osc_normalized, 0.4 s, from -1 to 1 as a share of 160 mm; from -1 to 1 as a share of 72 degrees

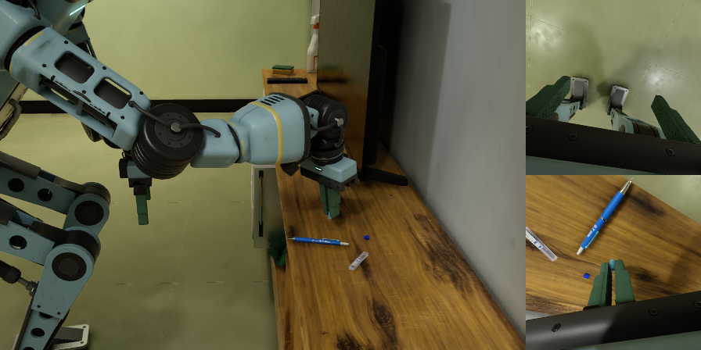R 682 -183 60, 15 9 -98, -53 85 0, 6. L 297 -27 19, 0 1 -100, 0 -100 -1, 110. Camera 395 -1112 546, 14 91 -39, 99 -15 0

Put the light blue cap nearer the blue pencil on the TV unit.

[0.000, 0.604, -0.004, 0.000, 0.000, 0.000, 0.99, 0.000, 0.000, 0.000, 0.000, 0.000, 0.000, -1.00]
